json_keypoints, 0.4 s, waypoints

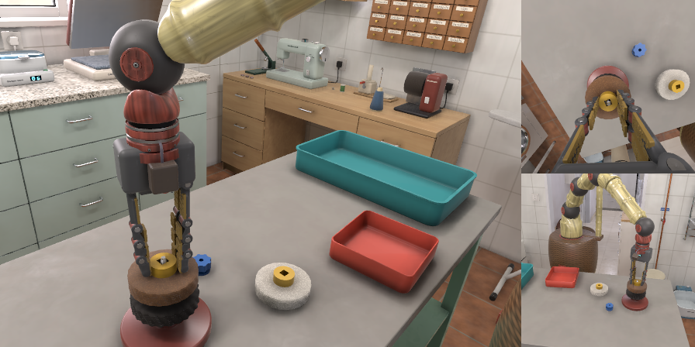R 480 577 140, -1 -1 -100, -15 -99 1, 36. Camera 43 750 501, 71 -55 -43, -59 -81 6
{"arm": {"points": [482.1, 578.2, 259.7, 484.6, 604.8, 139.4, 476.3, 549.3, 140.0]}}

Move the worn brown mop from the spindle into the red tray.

{"arm": {"points": [480.4, 572.7, 318.5, 480.5, 582.2, 198.5, 477.4, 561.6, 198.6]}}
